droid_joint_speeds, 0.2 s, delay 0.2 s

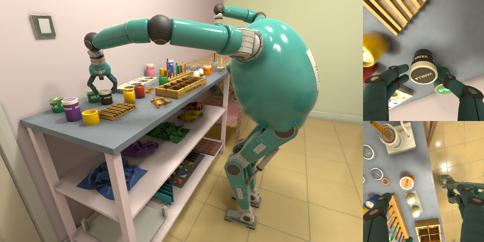R joints 143 109 -96 120 -65 101 51, 371 -364 1042, 0 0 -100, -99 17 0, 126, tips 0 -75 146, 12 74 147, -12 74 147. L joints 114 76 -103 53 -51 68 39, 653 451 907, 24 -23 -94, 69 72 0, 59, tips 0 38 146, 12 -37 147, -12 -38 147. Torso joints 401. Base. Camera -121 1109 1167, 44 -80 -41, -88 -47 -3

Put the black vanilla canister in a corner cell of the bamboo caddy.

[0.00, 0.00, 0.00, 0.00, 0.00, 0.00, 0.00, 0.00, 0.000, 0.000, 0.000, 0.000, 0.000, 0.000, 0.000, 0.000, 0.000, -0.01, 0.00, 0.00, 0.00, 0.00, -0.01, 0.00, 0.72, 0.000, -0.026, -0.006, 0.000, 0.018, -0.004, 0.000, 0.020, -0.004, 0.000, 0.000, 0.000, 0.00]
